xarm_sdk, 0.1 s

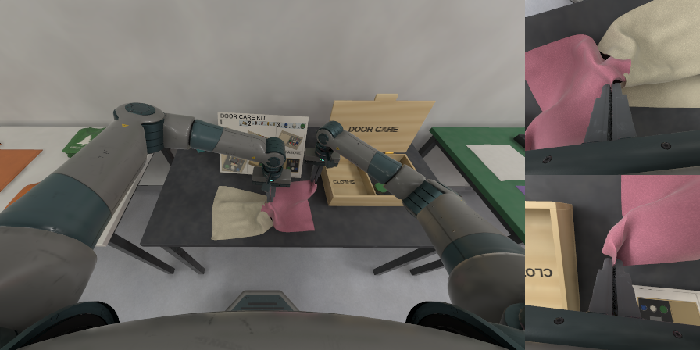R 637 -233 93, 0 0 -100, 14 99 0, 2. L 519 -32 119, -1 0 -100, 10 99 0, 2. Base. Head 0 52. Camera 132 -1 771, 61 0 -79, 0 -100 0
right.set_servo_cartesian([636.6, -232.7, 92.7, -179.8, -0.1, 172.0])
right.set_gripper_position(16)
left.set_servo_cartesian([519.0, -32.2, 118.8, 179.9, -0.4, 174.1])
left.set_gripper_position(15)
base.move(0.0, 0.0, 0.0)
head.move(0.0, 51.9)

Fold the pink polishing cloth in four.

right.set_servo_cartesian([663.7, -234.5, 94.3, -179.6, 0.2, 172.0])
right.set_gripper_position(0)
left.set_servo_cartesian([552.1, -35.1, 120.7, 179.8, 0.0, 173.1])
left.set_gripper_position(0)
